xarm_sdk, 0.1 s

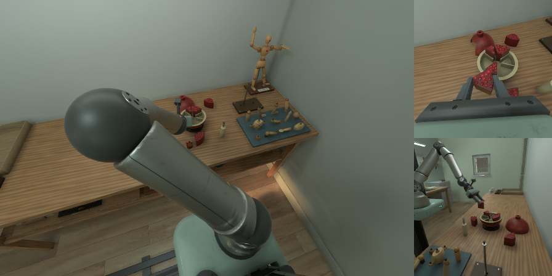R 569 67 159, 72 -17 -67, -23 -97 0, 44. Camera 3 126 736, 57 -20 -79, -33 -94 0
arm.set_servo_cartesian([568.5, 66.7, 158.6, 179.9, -47.8, -13.3])
arm.set_gripper_position(343)

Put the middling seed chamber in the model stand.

arm.set_servo_cartesian([595.1, 24.4, 167.6, 179.9, -47.8, -11.8])
arm.set_gripper_position(266)
